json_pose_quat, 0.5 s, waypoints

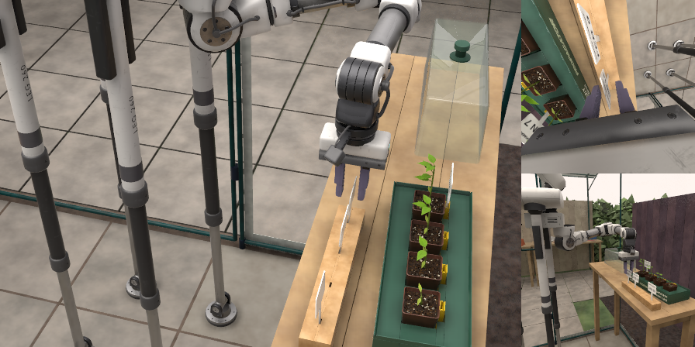R 603 -181 109, 1 0 -100, -99 -16 -1, 27. Base. Camera 891 -1147 958, -33 70 -63, 90 43 0
{"arm": {"position": [0.603, -0.181, 0.109], "rotation": [0.002, -0.763, 0.647, -0.002], "gripper": 0.027}, "base": [0.000, 0.000, 0.000]}

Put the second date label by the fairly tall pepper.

{"arm": {"position": [0.603, -0.181, 0.107], "rotation": [0.003, -0.766, 0.643, -0.003], "gripper": 0.000}}
